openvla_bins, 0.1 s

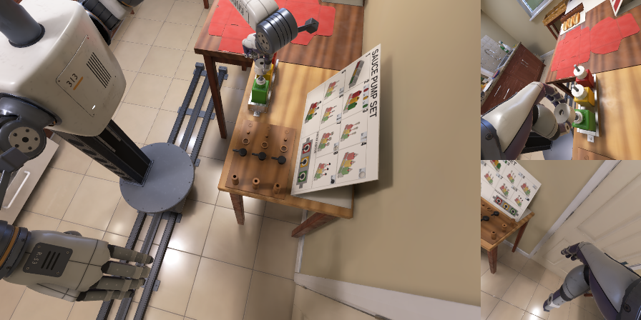R -215 161 409, 3 40 92, 97 20 -12, 96, tips 15 -12 123, 21 106 124, 4 106 125, -13 107 122, -28 104 102. L 67 -300 752, 3 40 92, 32 86 -39, 36, tips 15 -21 124, 24 -71 126, 6 -72 125, -10 -43 56, -22 -42 51. Base. Camera 1626, -3 -40 -92

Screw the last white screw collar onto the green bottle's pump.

128 128 128 128 128 128 255 128 128 128 128 128 128 128 128 128 128 128 128 128 128 128 128 128 128 128 127 127 55 128 128 128 128 128 128 128 128 128 128 128 128 128 128 128 128 128 128
